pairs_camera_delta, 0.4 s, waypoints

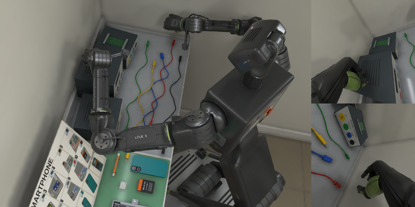R 80 -368 1705, 6 -6 100, -96 -27 4, 13, tips 15 27 124, 15 67 126, 6 44 74, -10 40 66, -22 39 60. L -244 -150 1451, -10 49 86, 41 81 -42, 0, tips 15 -38 125, 16 -57 126, 6 -44 75, -10 -40 66, -21 -39 59. Base. Camera 1345, 8 -54 -84

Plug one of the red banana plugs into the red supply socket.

R: position x=+14 y=+39 z=+73 rotation rx=+0.1 ry=+0.0 rz=+0.0 grip=+1 thumb thumb_x=+0 thumb_y=+0 thumb_z=+0 index index_x=+0 index_y=+0 index_z=+0 middle middle_x=+0 middle_y=+0 middle_z=+0 ring ring_x=+0 ring_y=+0 ring_z=+0 little little_x=+0 little_y=+0 little_z=+0 | L: position x=+0 y=+0 z=+0 grip=+1 thumb thumb_x=+0 thumb_y=+0 thumb_z=+0 index index_x=+0 index_y=+0 index_z=-1 middle middle_x=+0 middle_y=+0 middle_z=+0 ring ring_x=+0 ring_y=+0 ring_z=+0 little little_x=+0 little_y=+0 little_z=+0 | base forward=+0 left=+0 turn_left=+0.0
